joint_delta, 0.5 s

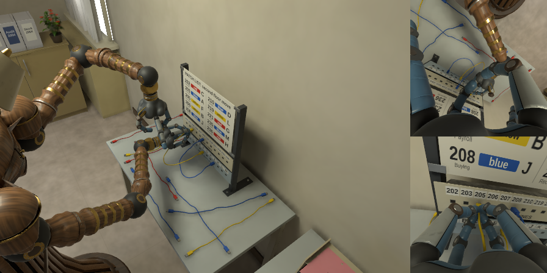R joints -24 52 -66 59 138 69 37, 811 368 985, 99 12 -4, 8 -81 -58, 2, tips 0 -10 177, 11 0 178, -1 11 178, -11 -1 178. L joints 53 109 -79 114 112 -92 64, 588 199 1198, 0 0 -100, -100 0 0, 21, tips 0 20 163, 146 0 158, 0 -20 163, -146 0 157. Torso joints 326. Base. Camera 359 -826 2049, 33 68 -65, 91 -42 2

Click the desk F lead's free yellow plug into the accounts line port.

R500501503498500494500498t500512493i478500486m501479487r520500487 L500500500499500500499501t500500500i500500500m500500500r499500500 B500500500
